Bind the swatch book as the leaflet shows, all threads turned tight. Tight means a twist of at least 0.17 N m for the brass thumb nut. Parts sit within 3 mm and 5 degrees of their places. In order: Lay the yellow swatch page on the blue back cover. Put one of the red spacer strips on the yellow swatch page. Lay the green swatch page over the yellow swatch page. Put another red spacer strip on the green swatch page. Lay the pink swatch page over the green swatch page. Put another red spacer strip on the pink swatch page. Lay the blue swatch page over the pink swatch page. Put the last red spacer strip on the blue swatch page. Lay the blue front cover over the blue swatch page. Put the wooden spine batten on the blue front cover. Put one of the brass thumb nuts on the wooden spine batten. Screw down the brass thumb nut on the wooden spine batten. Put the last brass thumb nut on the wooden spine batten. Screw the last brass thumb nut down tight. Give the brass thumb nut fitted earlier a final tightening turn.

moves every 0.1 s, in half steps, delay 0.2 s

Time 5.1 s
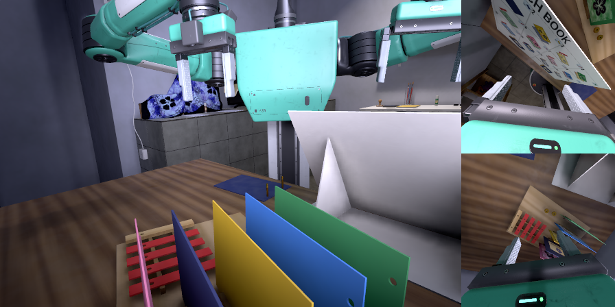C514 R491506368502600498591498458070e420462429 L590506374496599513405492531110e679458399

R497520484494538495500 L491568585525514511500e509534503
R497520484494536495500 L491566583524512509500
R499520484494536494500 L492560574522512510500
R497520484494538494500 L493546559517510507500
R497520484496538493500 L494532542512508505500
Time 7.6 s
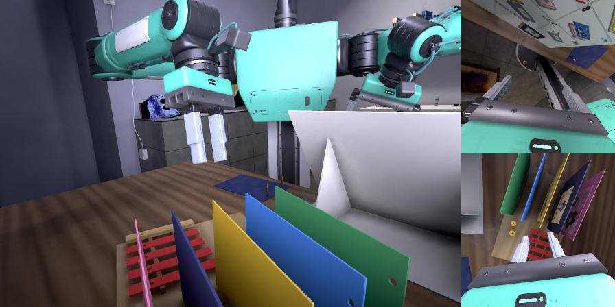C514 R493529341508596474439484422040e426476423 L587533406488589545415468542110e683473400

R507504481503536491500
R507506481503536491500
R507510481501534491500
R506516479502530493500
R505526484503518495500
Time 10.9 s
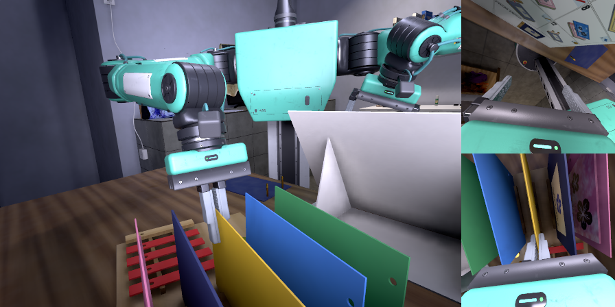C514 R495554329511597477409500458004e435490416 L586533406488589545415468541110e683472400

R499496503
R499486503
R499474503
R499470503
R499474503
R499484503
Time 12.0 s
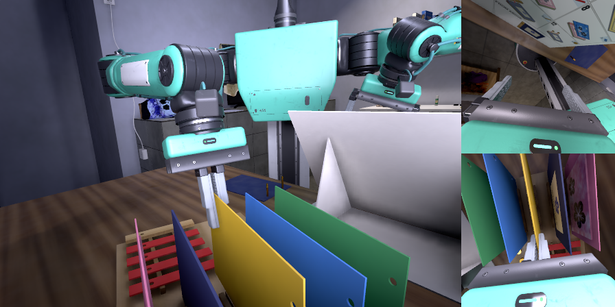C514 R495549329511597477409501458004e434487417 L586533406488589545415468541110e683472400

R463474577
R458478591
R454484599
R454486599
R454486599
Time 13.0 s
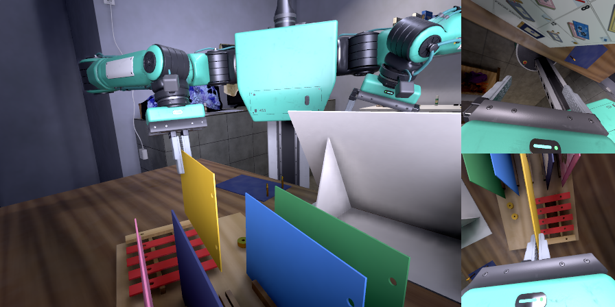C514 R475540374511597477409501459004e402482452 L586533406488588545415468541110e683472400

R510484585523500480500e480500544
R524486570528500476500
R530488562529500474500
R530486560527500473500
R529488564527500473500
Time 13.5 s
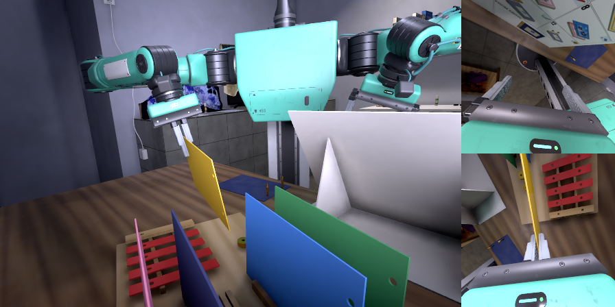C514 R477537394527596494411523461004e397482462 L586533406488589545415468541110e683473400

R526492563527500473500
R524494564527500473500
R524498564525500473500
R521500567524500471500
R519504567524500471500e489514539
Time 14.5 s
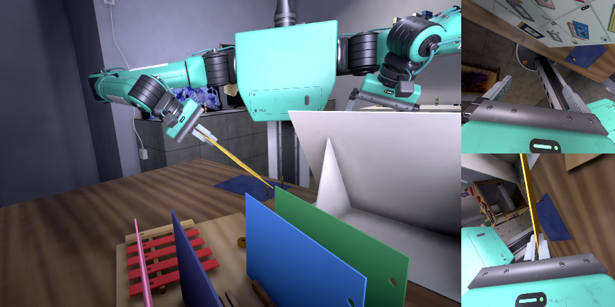C514 R488537429571561535440579487004e392491482 L586533406488589545415468541110e683472400

R505522570522496470500
R503524570522496470500
R502526573524496471500
R500526571523496472500
R499528570521494472500
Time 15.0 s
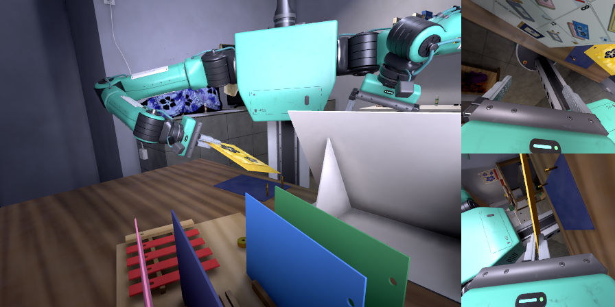C514 R490544448583530547464593504004e391496492 L586532406488589545415468541110e683472400

R499534557517496476500
R499538542514496483500
R500538525508498491500e505518488
R499534511
R501524504499500498500
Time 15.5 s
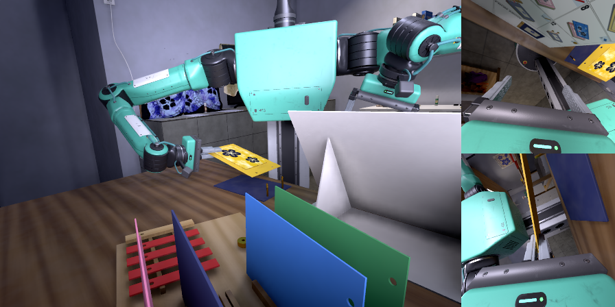C514 R489553462585507552481597517004e392501494 L586532406488589545415468542110e683473400

R501512502
R501504502
hold
hold
hold
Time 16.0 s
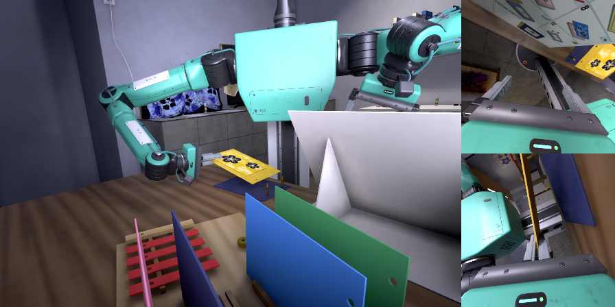C514 R489557462585507552482597517004e393503493 L586532406488589545415468542110e683473400

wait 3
R504500501
hold
hold
R501498502
hold
R503498501
R511498496502500499500
R523496493
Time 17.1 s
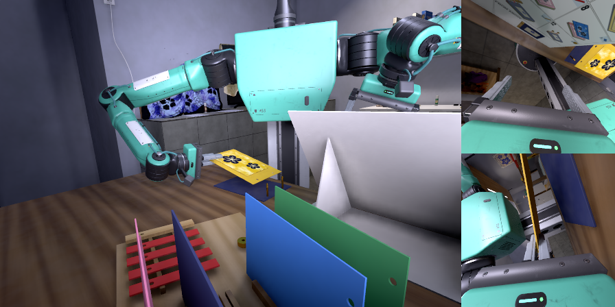C514 R490557462585507552482597517004e393503493 L586532406488589545415468542110e683473400

R528496489
R528498489501502502500
R524502490
R517506495502502499500
R510508497
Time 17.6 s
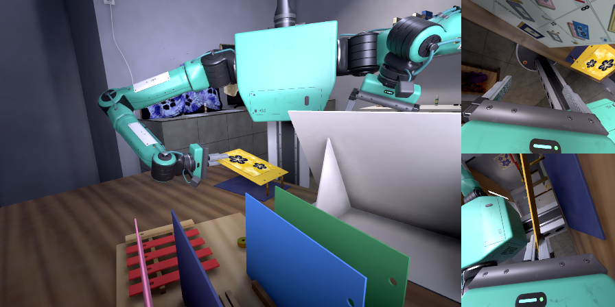C514 R496557459585507552481596518004e394506488 L586532406488589545415468542110e683473400

R504508501
R501510502
R499510503
hold
R501502502
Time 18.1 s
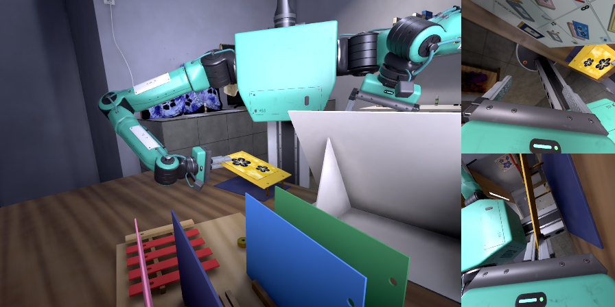C514 R497559458586506551482597519004e395508487 L586532406488589545415468542110e683473400

hold
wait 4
R500500500
R500502500
R502506499
R502510499501500502500
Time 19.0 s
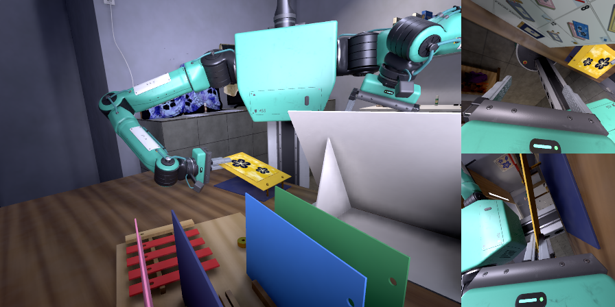C514 R497560458586506552482596519004e395509487 L586532406488589545415468542110e683473400

R504508499504500505500
R506502498507500510500
R505498496510500512500
R505498496509500510500
hold
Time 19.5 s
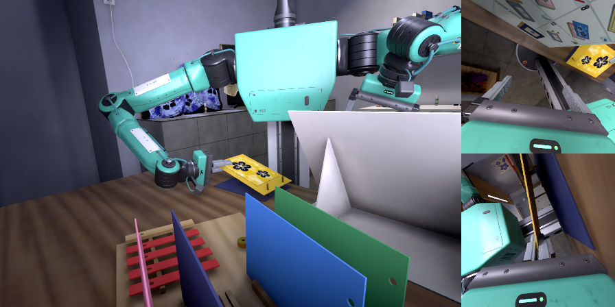C514 R498562458585508552477594523004e395509485 L586532406488589545415468542110e683473400

hold
hold
R499488504497500497500
R497478505494500494500
R495474506491500490500
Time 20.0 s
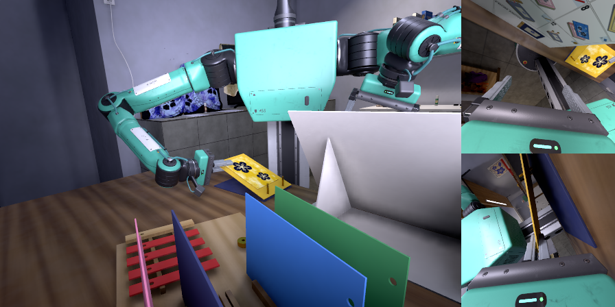C514 R498562457585509552474593526004e395509485 L586532406488589545415468542110e683473400

R495476506493500490500
R493478511494500494500
R488480514496500495500
R483486520497500497500
R480494523
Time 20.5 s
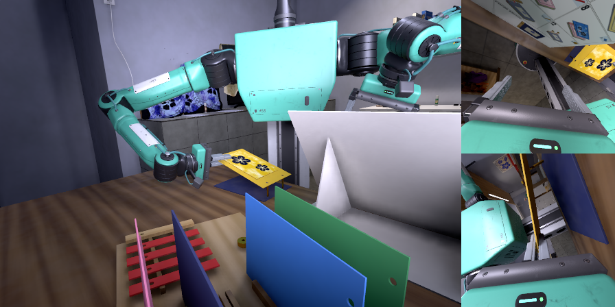C514 R496556459585507552480596520004e394506489 L586533406488589545415468542110e683473400

R480496523
R483496518
R489496512
R494498508
hold
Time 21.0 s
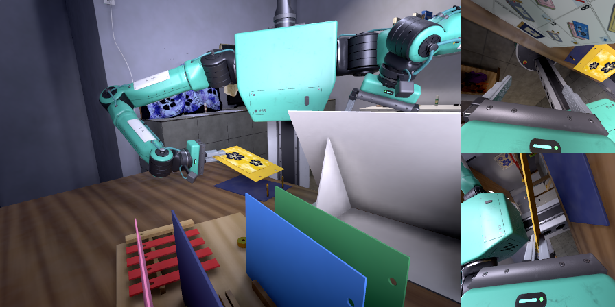C514 R492554464586506551481596519004e392502495 L586532406488589545415468541110e683473400

hold
R501498502
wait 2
R510502493
R520506483e505512469
R522508478
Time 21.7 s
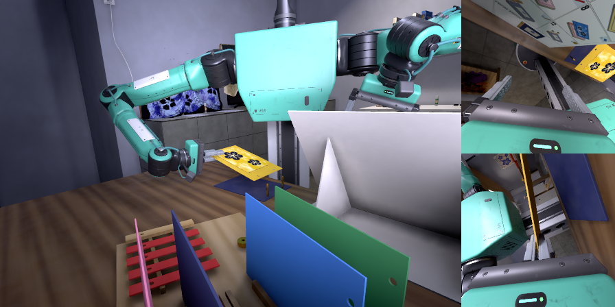C514 R491554464586506551481596519004e392502496 L586532406488589545415468542110e683473400

R522506478
R520508483499500498500
R515510489
R507512496
R502510499
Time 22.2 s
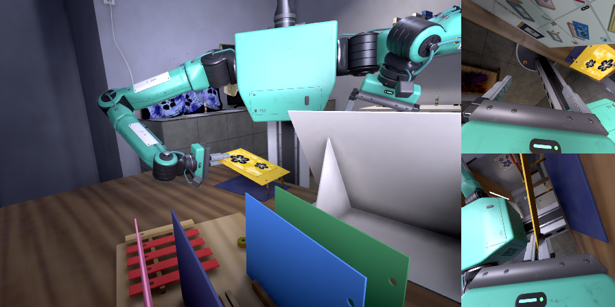C514 R497557458585506552482596519004e394507487 L586533406488589545415468542110e683473400

R501510502
R501508502
R501506502
hold
hold
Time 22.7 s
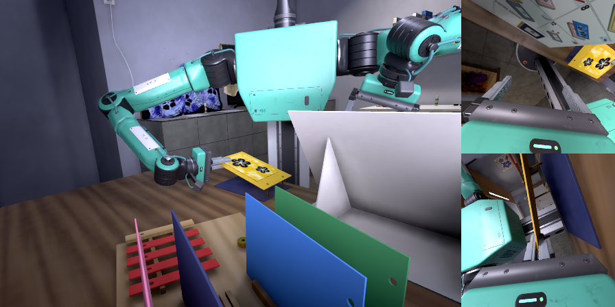C514 R497560458585506552482597519004e395508487 L586532406488589545415468542110e683473400

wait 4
R500500500
R500504500
R501508502
R503510501501500502500
R504506499504500505500
R506502498509500510500
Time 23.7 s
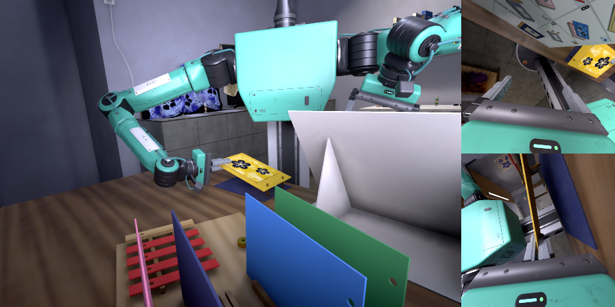C514 R497561458585506552482596519004e395509486 L586532406488589545415468542110e683473400

R506500498510500512500
R505498496509500510500
R504498499
hold
hold
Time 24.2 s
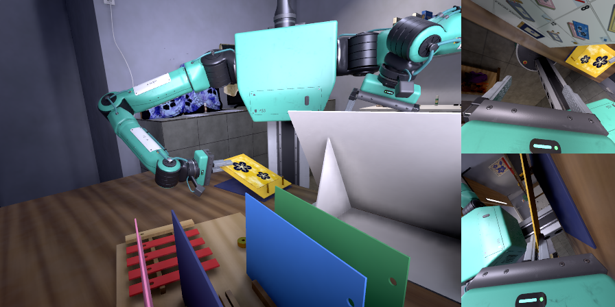C514 R498562457585509552474593526004e395509484 L586532406488589545415468542110e683473400

hold
R501498502500500500540
R501498502500500500540
R500498500500500500540
R500498500500500500540
R501500502500500500540
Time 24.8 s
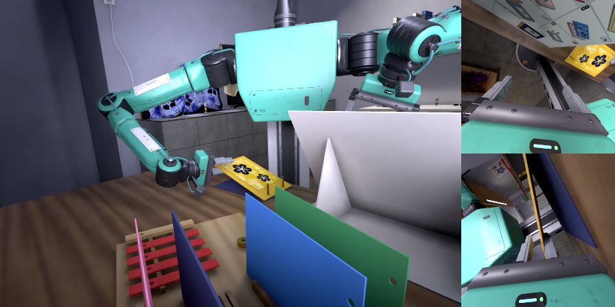C514 R498562457585509552474593527043e395509484 L586532406488589545415468542110e683473400

R501500502500500500537
hold
R501498502
R490498507
R471498515
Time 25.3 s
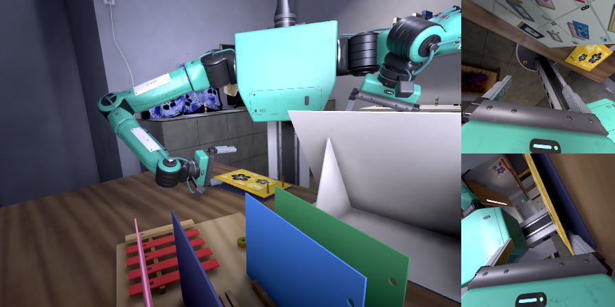C514 R498562457585508552474593527110e395509484 L586532406488589545415468542110e683473400

R456498520
R453498523
R460482521
R475450514
R485432499500502506460
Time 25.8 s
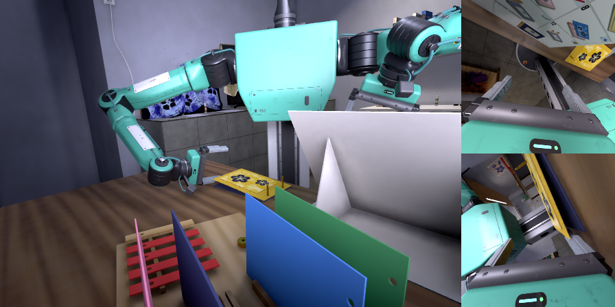C514 R490562461585509552474593527110e393505490 L586532406488589545415468542110e683473400

R490436482501506516460
R487456466502512525460
R483482459501516531460
R479500454502516533460
R477508453502516533481
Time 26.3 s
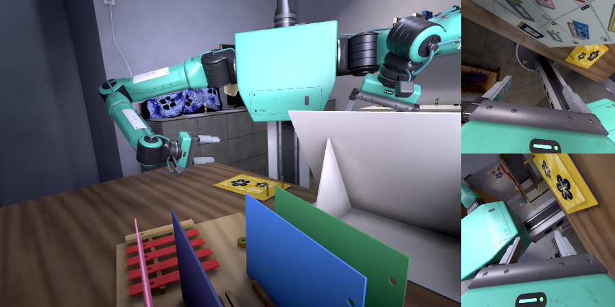C514 R485548457586520547464588529057e391494500 L586533406488589545415468541110e683473400

R478508450502518533500
R478506450500518534500e498480492
R478506450500518534500
R479508448500518534500
R479508448500520534500
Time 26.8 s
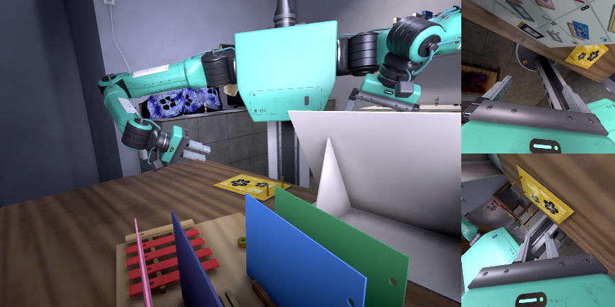C514 R478550443582546534444573538027e390490499 L586532406488589545415468542110e683472400

R480506443500520534500
R479506442500520534500
R480508437498520534500
R483508434498520534500
R485508431500520532500
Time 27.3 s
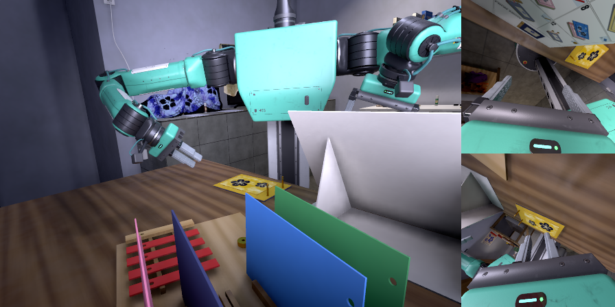C514 R472552428569569521432554550027e390489493 L586532406488589545415468542110e683472400

R485508427500522532500
R486508423500522532500
R488508422499522530500e513490429
R490508417499524530500e518492423
R493506412499524530500e524496417
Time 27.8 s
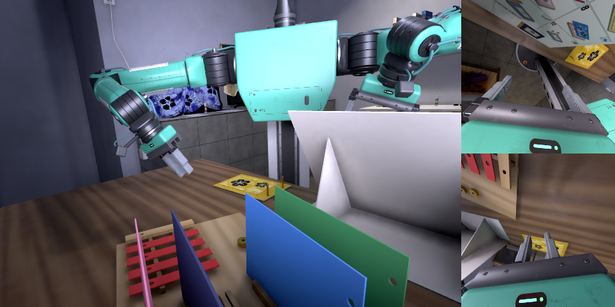C514 R468555410551585511429535562027e392489481 L586532406488589545415468542110e683472400

R494508409499526530500e529496413
R495508405499526530500e535490407
R499508404501526529500
R501508399500526527500
R501510399500526527500
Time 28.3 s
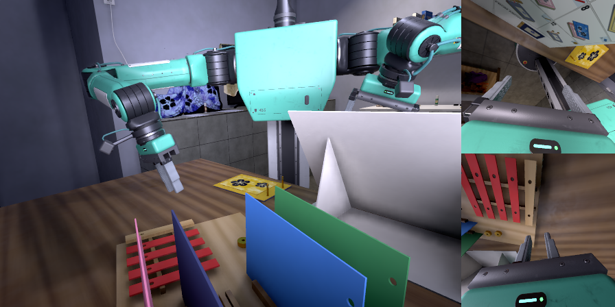C514 R466558383525597501439514578027e401486454 L586533406488589545415468542110e683473400

R501516405502526525500
R503526417501522523500
R502534441501516516500
R501540470
R498534492499502503500
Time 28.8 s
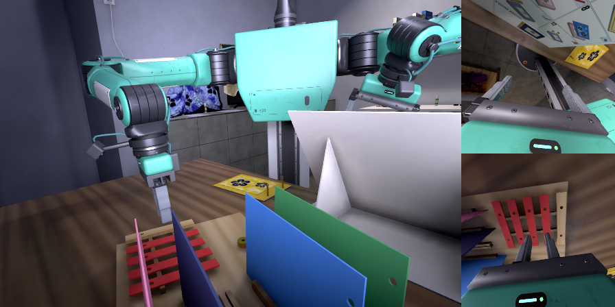C514 R466562360504600500455502589027e413486435 L586533406488589545415468542110e683472400

R498522501
R500508500
hold
hold
hold
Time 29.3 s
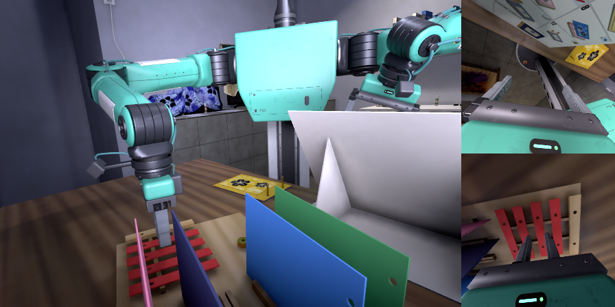C514 R466569355500600500458500591027e417489431 L586532406488589545415468542110e683472400

hold
hold
R499498503
hold
R499498503
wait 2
R501510508501502502500
R502522514
R502526514
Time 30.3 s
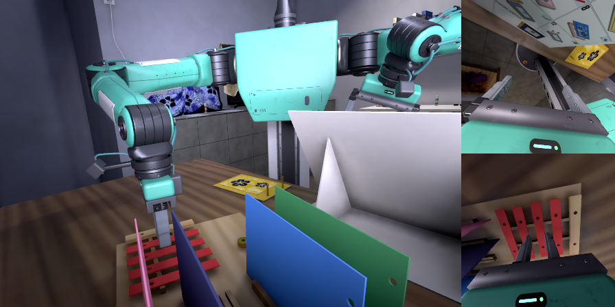C514 R466569355500600500458500591027e417489431 L586533406488589545415468541110e683472400

R501522508
R499520504
R501518502
R501510502
hold
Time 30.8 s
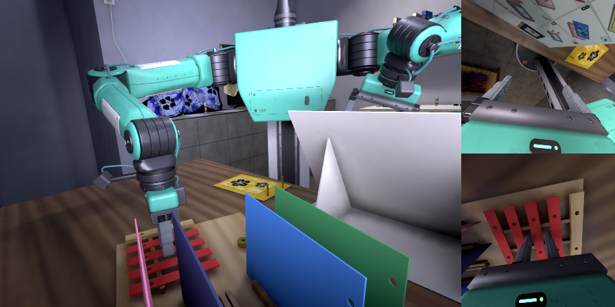C514 R466576357499600500459500591027e418493431 L586533406488589545415468542110e683472400

R499498503498500501500
R499498503498500501472
hold
hold
hold
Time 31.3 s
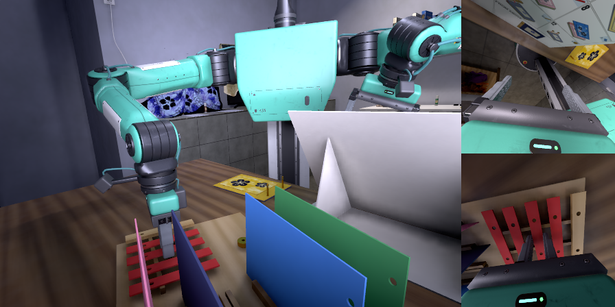C514 R466577358499600500459500591021e417493431 L586533406488589545415468542110e683472400

R501484502e503488495
R501460502
R506440513499498498500
R515432533498496494500
R528444556497490490500
R542474579496486487500
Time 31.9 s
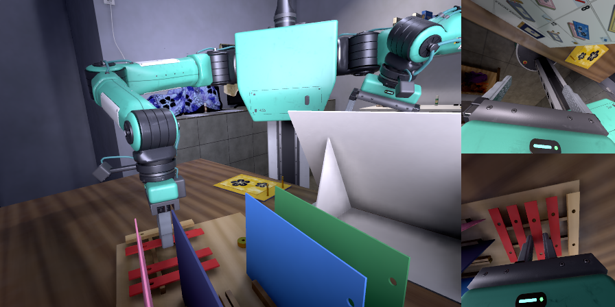C514 R467568359500600499458501591021e414487434 L586533406488588545415468541110e683472400

R552498592493484485500
R556506596493484485500e470508543
R560506596496484487500e477510534
R565506593496486489500e483514526
R571506591495486491500e493514513
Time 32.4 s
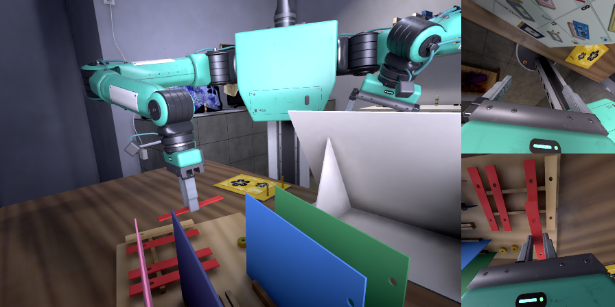C514 R480564381512599494448511584021e406488445 L586533406488589545415468541110e683472400

R573504584496486493500e502514499
R576504581497486497500e515512481
R582502575498488501500
R587500569500490506500
R591500563502490508500
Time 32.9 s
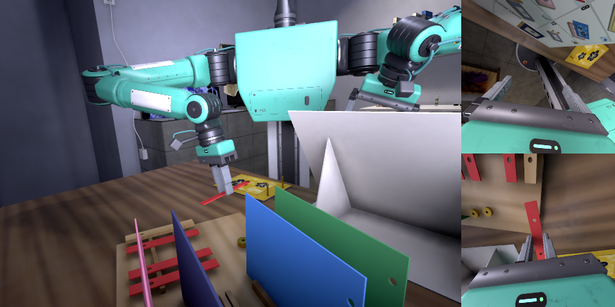C514 R499565404519598493438518576021e408491443 L586532406488589545415468542110e683472400

R594500558503490510500
R597498555504492513500e599516403
R595496549505494515500e616512404
R594496546505494515500e623508413
R579502536504494513500e610516436
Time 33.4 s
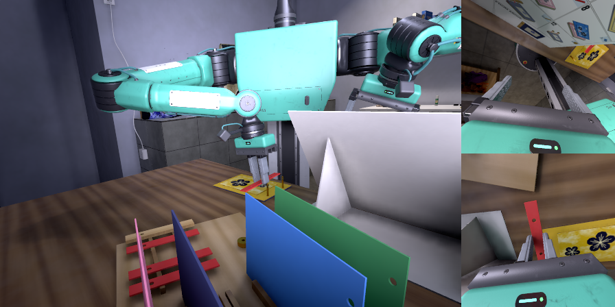C514 R522565418511599496431511572021e424496425 L586533406488589545415468542110e683472400

R550514524503496510500e575518464
R523518514503498503500
R509512508
R504506505500500500500
hold
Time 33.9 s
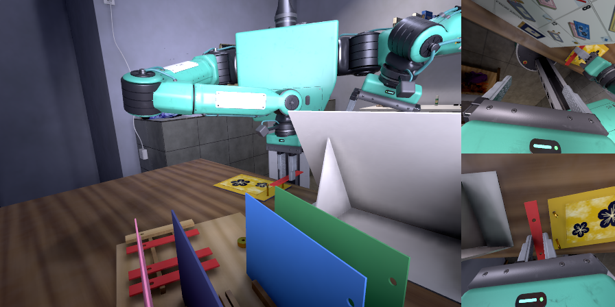C514 R539568426501600500427500569021e449500411 L586533406488589545415468542110e683472400

hold
hold
hold
hold
R486498515
R473500527
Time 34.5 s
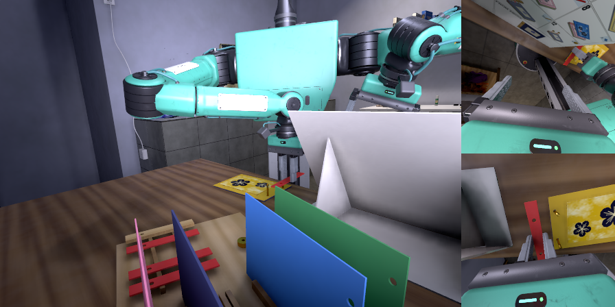C514 R539568426500600500427500569021e449500410 L587533406488589545415468541110e683472400

R465500534
R465500534500502500500
R473504527
R485508517
R492510509501500502500
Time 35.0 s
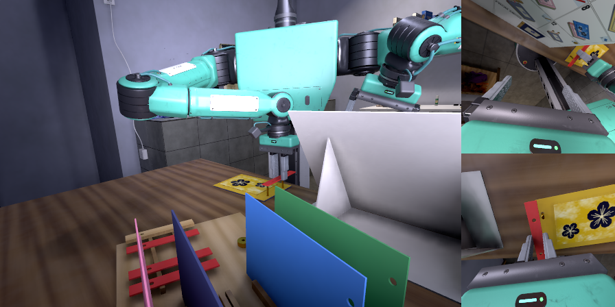C514 R532569433501600500428501569021e442501414 L586533406488589545415468542110e683472400

R497510503
R499510503
R499508503
R499506503
hold
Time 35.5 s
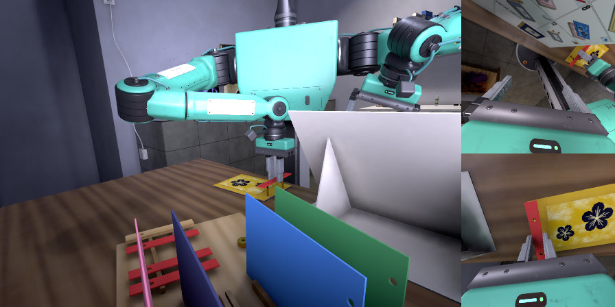C514 R531572434500600500428500569021e442503415 L587533406488589545415468541110e683472400

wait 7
R499500503
R499502503
R499506503e499496498
R499508503
R501508502
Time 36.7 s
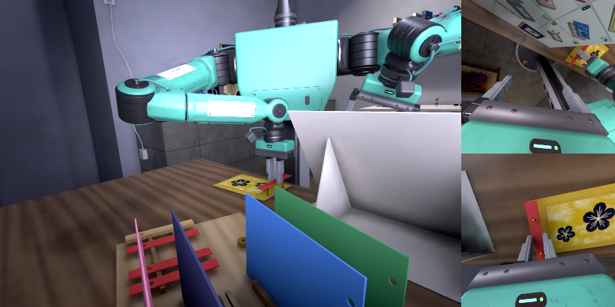C514 R531573434500600500428500569021e442503415 L586533406488589545415468542110e683472400

R499508503
hold
R498502501
hold
hold
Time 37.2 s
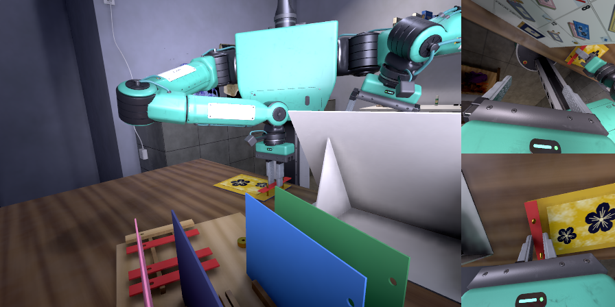C514 R531575434500600500428500569021e442504415 L586533406488589545415468542110e683473400

R499508503
R499518503
R499524503
R499522503500500500511
hold
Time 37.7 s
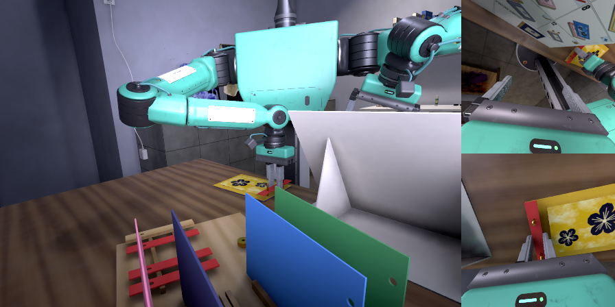C514 R531578434500600500428500569021e442506416 L586533406488589545415468541110e683473400

R501502502
hold
R499496503
R499474503
R498450501499500498508
R496424499e493450492
